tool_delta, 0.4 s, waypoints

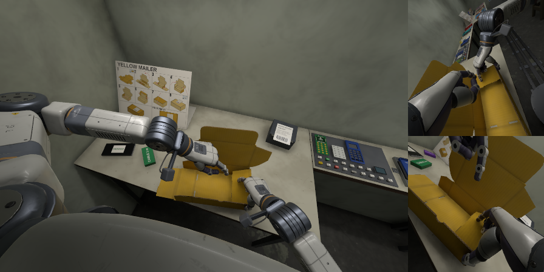R 149 610 200, -16 98 14, -15 -17 97, 62, tips 16 -8 123, 15 95 126, 6 44 75, -10 40 66, -21 39 60. L 12 501 238, 8 100 -1, -100 8 -4, 0, tips 32 -78 95, 29 -110 121, 5 -40 64, -10 -38 58, -22 -38 54. Head 18 52. Camera 1533, 0 79 62, 100 0 0

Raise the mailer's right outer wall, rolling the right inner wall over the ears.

R499500501500500500498t500501500i500498500m500500500r500500500l500499499 L494471587529500504500i500500500m500500500r500500500l500500500
